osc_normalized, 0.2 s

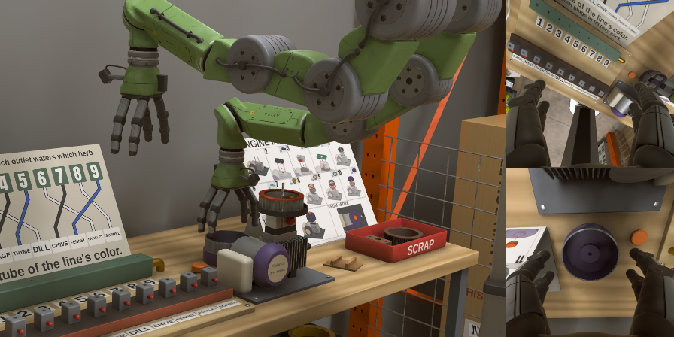R 597 -283 89, 0 0 -100, 35 94 -1, 118, tips 19 -67 147, 18 67 147, -18 67 147, -18 -67 146. L 628 51 329, 0 0 -100, 14 -99 0, 126, tips 18 74 147, 18 -74 147, -18 -74 147, -18 74 147. Base. Camera -260 1416 635, 42 -88 -21, -90 -44 5

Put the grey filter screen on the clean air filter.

[-0.001, 0.004, -0.126, 0.000, 0.000, 0.000, -0.87, 0.000, 0.000, 0.000, 0.000, 0.000, 0.000, 0.000, 0.000, 0.000, 0.000, 0.000, 0.000, 0.000, 0.000, 0.000, 0.000, 0.000, 0.000, -1.00, 0.000, 0.000, 0.000, 0.000, 0.000, 0.000, 0.000, 0.000, 0.000, 0.000, 0.000, 0.000, 0.000, 0.000, 0.000]
